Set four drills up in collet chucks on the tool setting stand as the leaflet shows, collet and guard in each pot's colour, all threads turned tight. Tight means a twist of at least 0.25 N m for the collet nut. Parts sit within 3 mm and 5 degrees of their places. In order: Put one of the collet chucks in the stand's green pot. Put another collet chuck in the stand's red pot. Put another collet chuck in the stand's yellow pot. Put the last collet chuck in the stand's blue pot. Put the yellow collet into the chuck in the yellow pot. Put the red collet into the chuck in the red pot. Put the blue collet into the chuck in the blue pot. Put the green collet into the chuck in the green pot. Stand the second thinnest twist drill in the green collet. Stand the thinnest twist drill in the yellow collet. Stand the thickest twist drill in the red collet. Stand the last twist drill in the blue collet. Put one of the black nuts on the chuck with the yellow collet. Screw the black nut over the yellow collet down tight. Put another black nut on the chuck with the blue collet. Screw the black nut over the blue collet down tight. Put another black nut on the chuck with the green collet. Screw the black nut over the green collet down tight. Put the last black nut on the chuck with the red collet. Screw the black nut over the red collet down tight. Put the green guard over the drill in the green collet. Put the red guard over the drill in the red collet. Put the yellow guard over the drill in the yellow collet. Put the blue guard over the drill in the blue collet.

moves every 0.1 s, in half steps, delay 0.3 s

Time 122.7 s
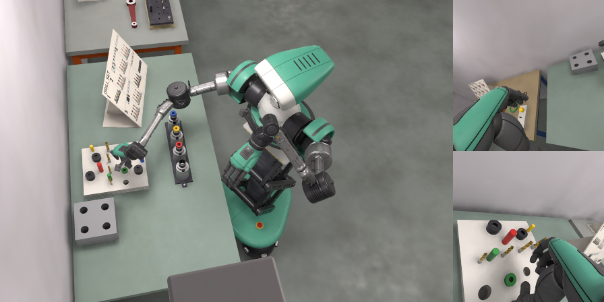C558 R411926491500600500419500559022t517521606i517572608m506543574r490540566l479539559e471877553 L530822431499600501573501568096t515512623i521394624m504394625r487393622l472396602e604834423

hold
hold
R502510503
R502524508
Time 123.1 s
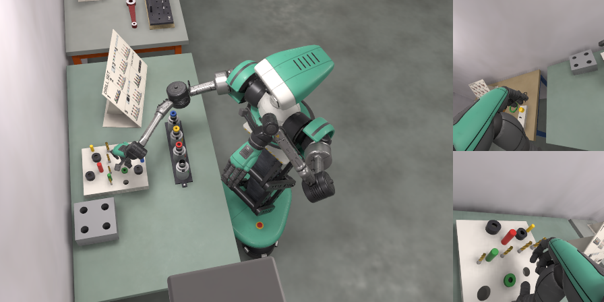C558 R411926492500600500419500559022t517521606i517572608m506543574r490540566l479539559e471877553 L529822432499600500573501568096t515512623i521394624m504394625r487393622l472396602e603834423

R502542508
R500554504
R501562502
R500562500
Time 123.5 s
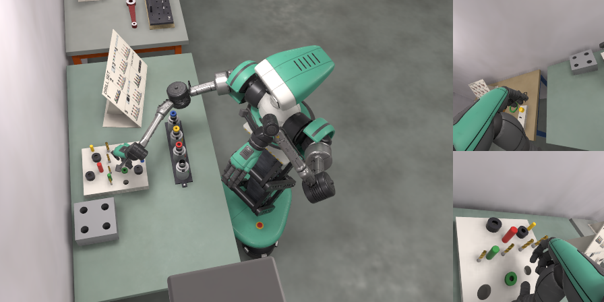C558 R411930493500600500419500559022t517521606i517572608m506543574r490540566l479539559e471878554 L529822431499600500573501568096t515512623i521394624m504394625r487393622l472396602e603834423

R500552500
R502538499
R501530502
R501522502
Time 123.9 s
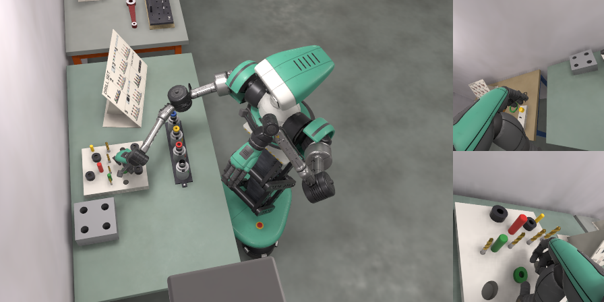C558 R411944493500600500419500559022t517521606i517572608m506543574r490540566l479539559e472883553 L529822431499600500573501568096t515512623i521394624m504394625r487393622l472396602e603834423

R500512500
hold
hold
Rt500503500i500497500
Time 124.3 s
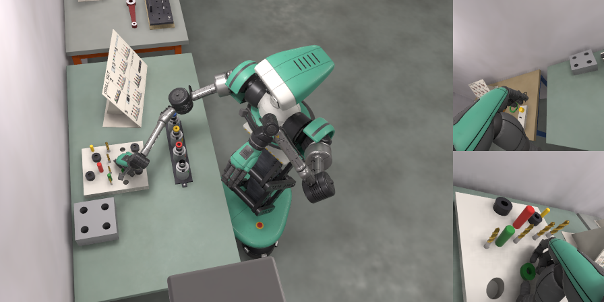C558 R411950493500600500419500559022t517521606i517572608m506543574r490540566l479539559e473886552 L529822432499600500573501568096t515512623i521394624m504394625r487393622l472396602e603834423

Rt500505500i500495500
hold
Ri500501500
Rt500501500i500501500
Rt500499499i500497499m500500499
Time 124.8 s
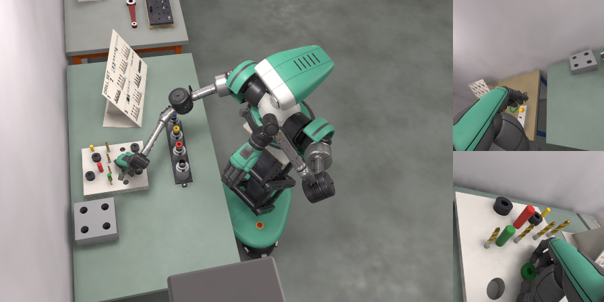C558 R411950493500600500420500559018t517524606i517570608m506543574r490540566l479539559e474886552 L529822432499600500573501568096t515512623i521394624m504394625r487393622l472396602e603834423

Rt500501499i501494499m500500497r500500498l500501498
Rt500504498i501491497r500500497l501500497
Rt501505499i501494498m500500497r500500497l501501497
Rt501506499i501494498m500500497r500500497l501501498
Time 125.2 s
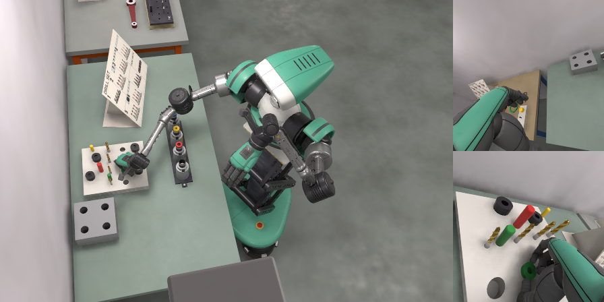C558 R411950493500600500419500559016t517525606i517569607m506543574r490540566l479539559e474886552 L530822432499600500573501568096t515512623i521394624m504394625r487393622l472396602e603834423

Rm500500497r500500497l501500498
Ri501493498m500500497l500500498
Rm500500497r500500497l500500498
Rm500500497l500500498
hold
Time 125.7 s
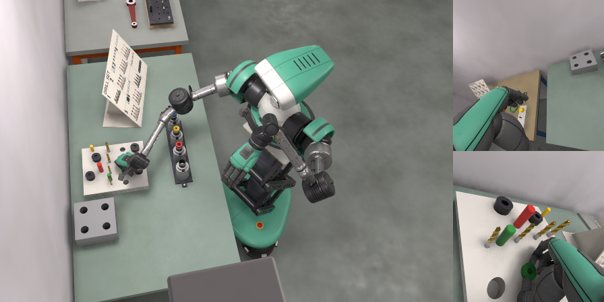C558 R411950493500600500419500559013t517527606i517567607m506543569r490540562l479540556e474886552 L529822432499600500573501568096t515512623i521394624m504394625r487393622l472396602e603834423

R500498500m500500497r500501498l500501498
R500484500
R500466500
R500456500m500501499r500501499l500501499
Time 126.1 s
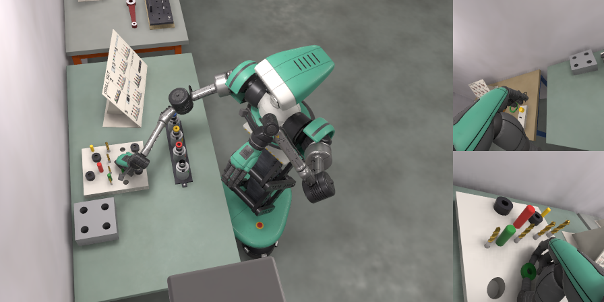C558 R411950493500600500419500559013t517527606i517566607m506543566r490540559l479540553e474886552 L529822432499600500573501568096t515512623i521394624m504394625r487393622l472396602e603834423

R504452500500496500500
R521446500500486500500
R540440502500476500500m500501500r499501499
R561444502500468500500
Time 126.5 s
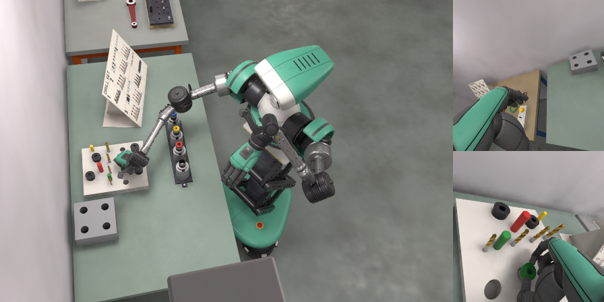C558 R411944493500600500419500559013t517527606i517566608m506544563r490541557l478541552e473884553 L529822431499600500573501568096t515512623i521394624m504394625r487393622l472396602e603834423

R577450502501466497500
R587456504501464497500
R591462502501464497500
R593466503502464499500
